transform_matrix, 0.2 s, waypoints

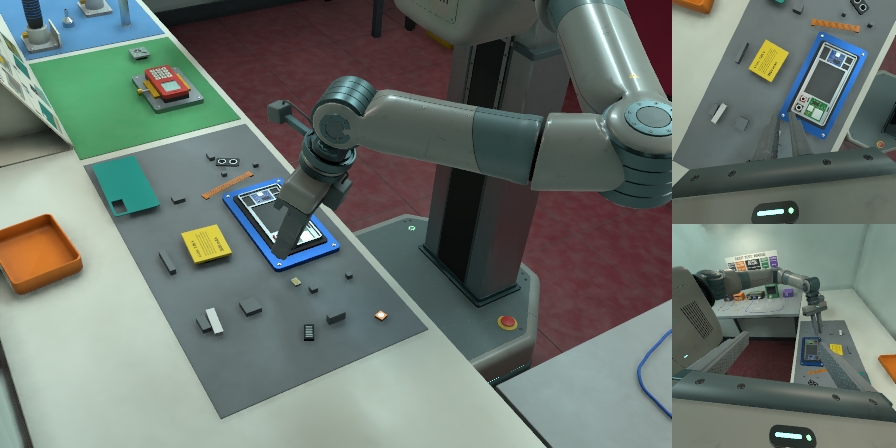R 468 -99 342, -21 91 -37, 96 11 -27, 128. L 564 301 50, 18 -27 -94, -83 -56 0, 18. Base. Camera 934 1023 754, -41 -66 -63, -86 50 4
right matrix: 0.204 0.956 -0.210 0.468 0.408 0.112 0.906 -0.099 0.890 -0.270 -0.368 0.342; gripper: 0.128
left matrix: 0.530 -0.829 0.180 0.564 -0.782 -0.559 -0.274 0.301 0.328 0.004 -0.945 0.050; gripper: 0.018
base: 0.000 0.000 0.000

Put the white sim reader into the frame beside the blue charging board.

right matrix: 0.203 0.957 -0.210 0.468 0.408 0.112 0.906 -0.100 0.890 -0.269 -0.367 0.341
left matrix: 0.149 -0.987 0.053 0.566 -0.932 -0.158 -0.325 0.328 0.329 -0.002 -0.944 0.042
base: 0.000 0.000 0.001
